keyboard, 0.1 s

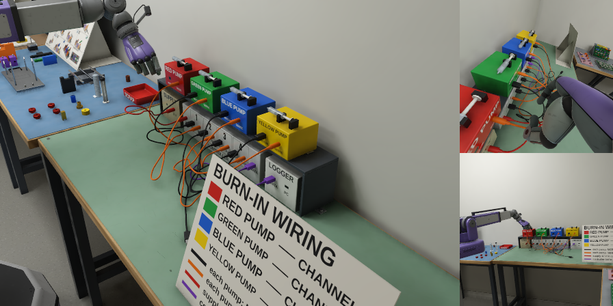R -227 505 1331, 28 94 22, 44 7 -90, 9, tips 17 27 104, 18 68 105, 7 36 87, -8 31 78, -18 32 70. Base. Camera 1530, 0 51 86, 100 1 0

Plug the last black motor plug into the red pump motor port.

> a1 w1 x1 B 3 -6 0.0
